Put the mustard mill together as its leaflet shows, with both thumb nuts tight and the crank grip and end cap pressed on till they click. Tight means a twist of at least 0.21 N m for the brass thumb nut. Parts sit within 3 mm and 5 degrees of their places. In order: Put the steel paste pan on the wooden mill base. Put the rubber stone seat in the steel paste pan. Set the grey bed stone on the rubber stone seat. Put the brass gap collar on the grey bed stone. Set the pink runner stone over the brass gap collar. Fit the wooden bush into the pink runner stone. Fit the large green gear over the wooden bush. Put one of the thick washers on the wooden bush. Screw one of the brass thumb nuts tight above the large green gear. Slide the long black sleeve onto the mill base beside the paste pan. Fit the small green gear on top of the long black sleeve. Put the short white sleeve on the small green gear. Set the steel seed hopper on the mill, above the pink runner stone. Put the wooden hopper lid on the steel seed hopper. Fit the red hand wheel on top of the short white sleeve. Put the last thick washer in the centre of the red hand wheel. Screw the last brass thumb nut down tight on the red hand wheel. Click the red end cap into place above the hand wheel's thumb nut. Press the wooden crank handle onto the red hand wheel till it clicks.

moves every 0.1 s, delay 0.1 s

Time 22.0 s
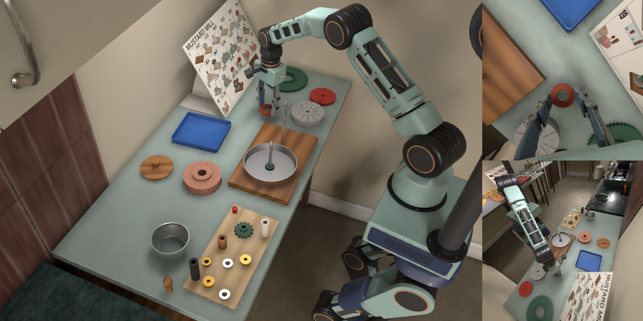C546 R522750564500600500432500573053e565638499

R488461466e499469471
R488464461
R489467458
R493470455
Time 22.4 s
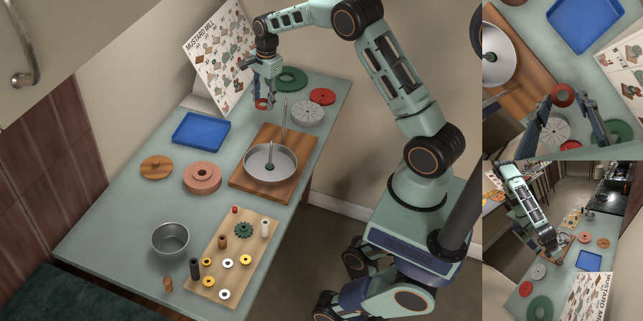C546 R517734547500600501432499573053e566624486

R495473452
R498476450
R501478449
R505483448
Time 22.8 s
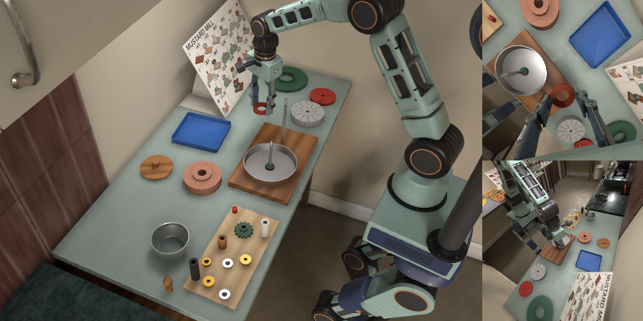C546 R517723526500600501432499573053e572611471

R508488448
R512495449
R515501453
R513505465
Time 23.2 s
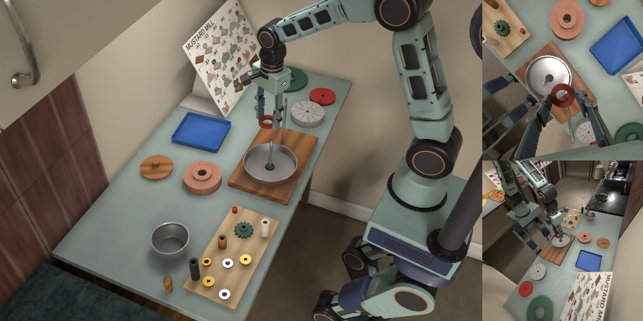C546 R522721504500600501432499573053e582603459

R509506478
R505505490
R502502496
hold
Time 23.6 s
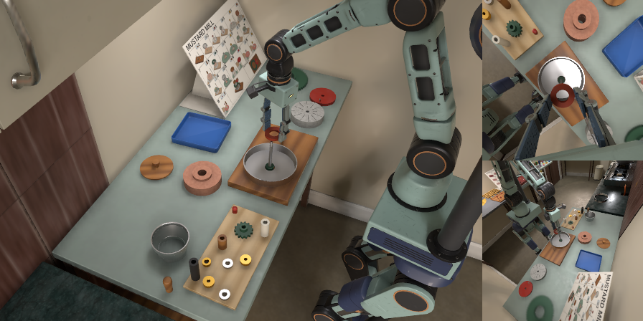C546 R525722497500600501432500573053e584602456

R500500500
hold
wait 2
R497504498
R494508495
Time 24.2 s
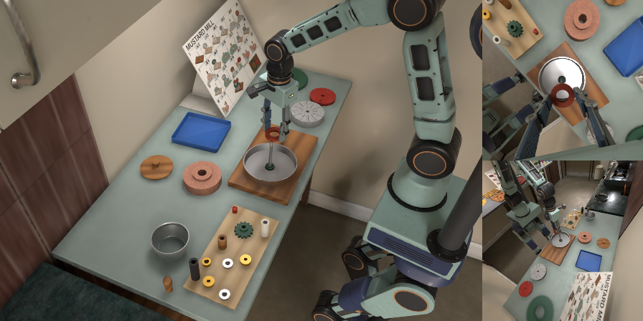C546 R524723497500600500432500573053e583602457

R495511496
R498511498
R500512500
R500515500
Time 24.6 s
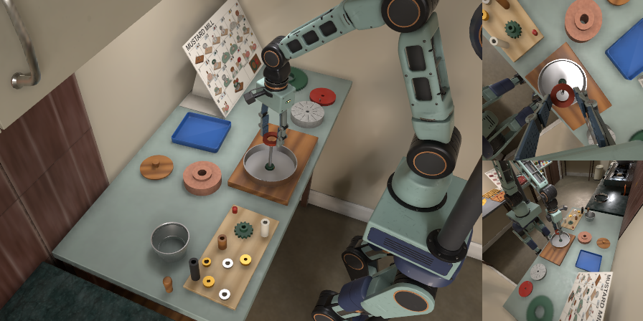C546 R523727496500600500432500573053e580604458

R500523500
R500530500
R500534500
R500534500
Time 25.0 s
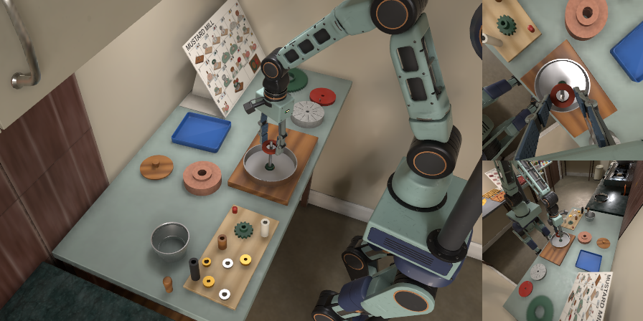C546 R523738496501600500432500573054e574608462

R500532500e481513508
R500529500e482512507
R500521500e487509506
R500513500
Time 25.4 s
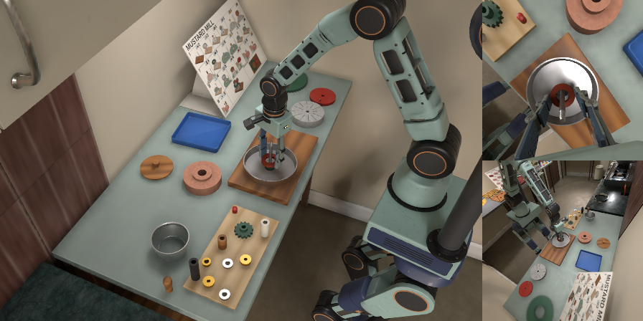C546 R523752496501600500432500573055e566613465

R500510500
R500509500
R500506500
hold
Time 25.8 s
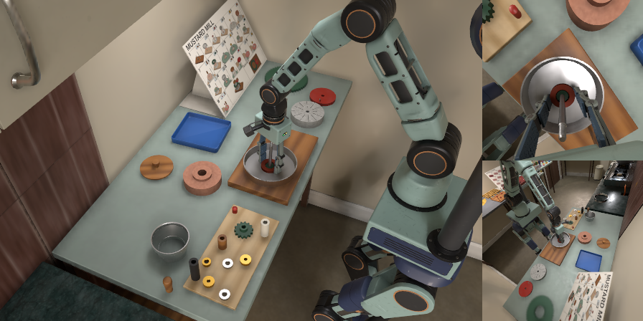C546 R523756496500600500432500573055e564614466

hold
R500502500500500500511
hold
hold
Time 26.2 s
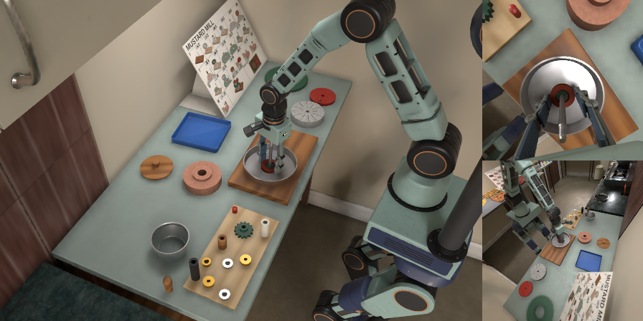C546 R523756496500600500432500573062e564614466

R501501499
hold
hold
hold
R500493500
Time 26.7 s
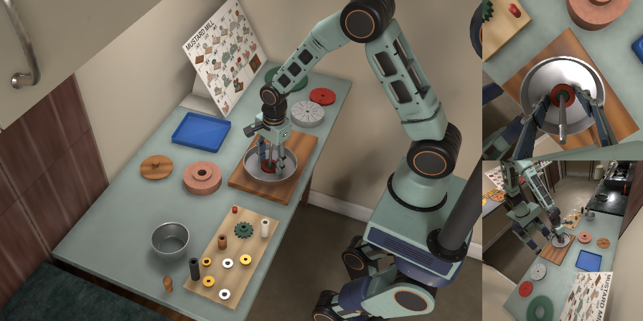C546 R523756496500600500432500573066e564614466

R500483500
R500469501
R501458504500500500540
R504455512500500500540
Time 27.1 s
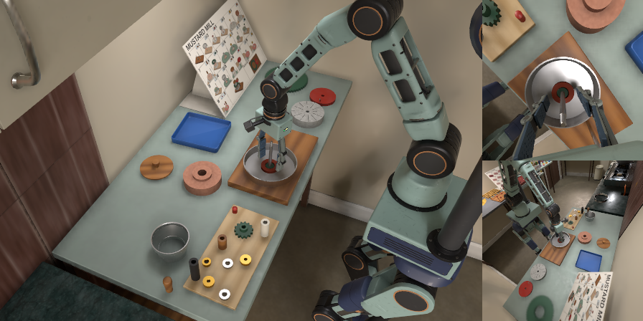C546 R523746496500600500432500573066e572609463

R507458521500500500540
R512467532500500499540
R517477541499500499540
R520488546499500500539
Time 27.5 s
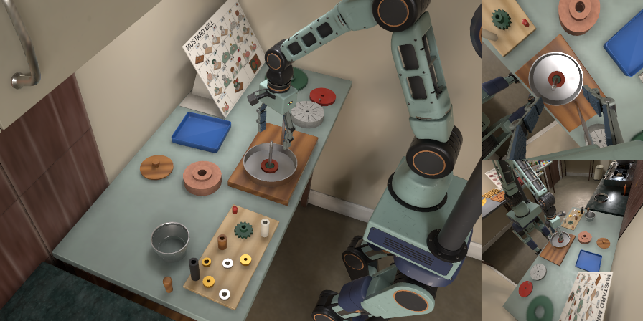C546 R526731504500600501432500573100e579605462

R522497546500500500500
R524503546
R525507545
R526511544e497511522
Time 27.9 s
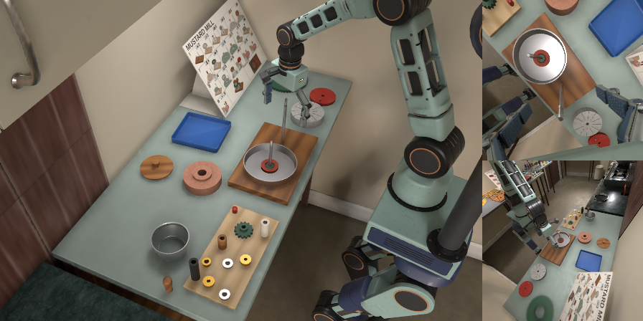C546 R537729527500600499432500573138e581608473

R526514543
R525517541
R526519542
R525522540
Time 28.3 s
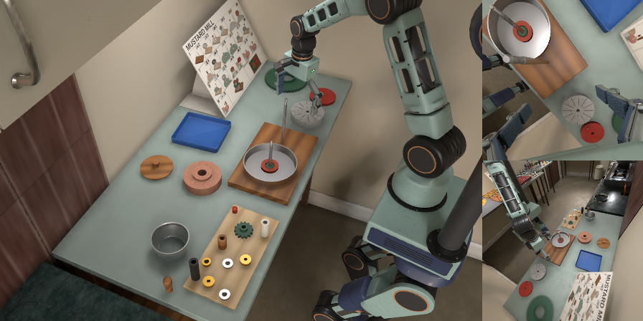C546 R546734543500600499432501573138e580612481

R523525538
R521528535
R517529530
R511524520
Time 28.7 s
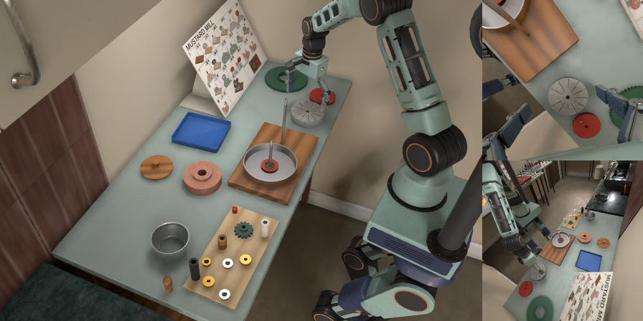C546 R557746562500600499432501573138e581624498

R505518511
R502510504
hold
R500501500
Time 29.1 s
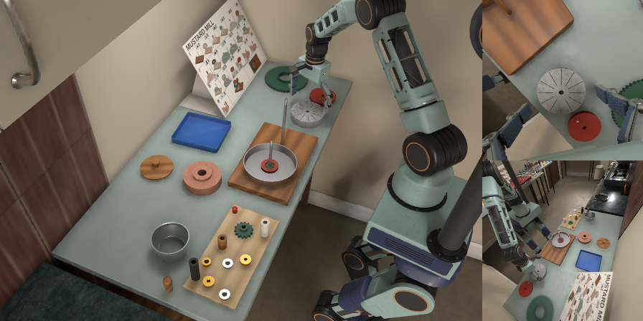C546 R560753566500600499432500573138e581628501

hold
hold
hold
hold
R500504498
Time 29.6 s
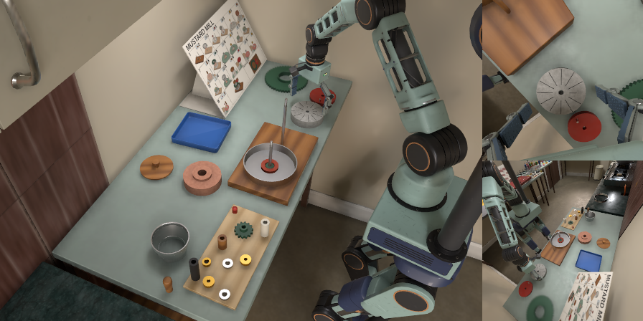C546 R560753566500600500432500573138e581628501

R499510496
R499517497
R499520499
R500517500
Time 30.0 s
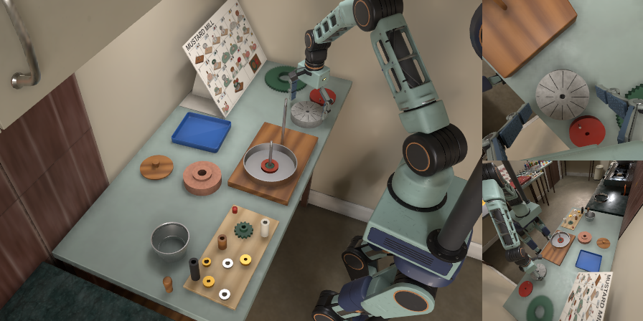C546 R559760565500600500432500573138e580631503

R500511500
R500506500
R501503500
hold
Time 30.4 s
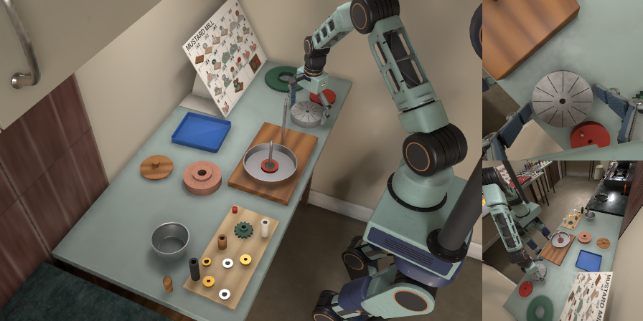C546 R559763565500600500432500573138e580632505

R500500500
R500500500500500500460
R500500500500500500460
R500500500500500500460
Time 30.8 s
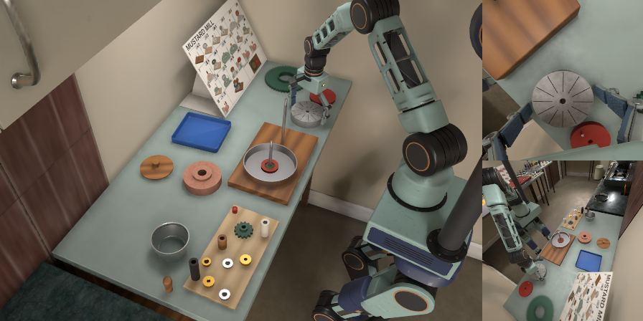C546 R560763565500600500432500573128e580632505

R500500500500500500460
R500500500500500500460
R500500500500500500490
R500500500500500500490
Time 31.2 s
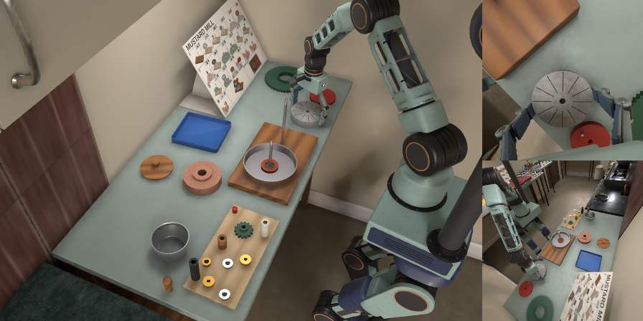C546 R560763565500600500432500573119e580632505

R500500500500500500490
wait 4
R499492500
R497482501
R488467502e495487486
R479454501e492486483
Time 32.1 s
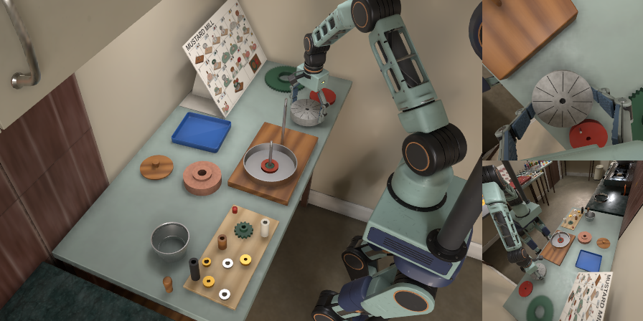C546 R559759565500600500432500573119e580631504

R469451499e492486482
R466454495
R465459490
R464460486
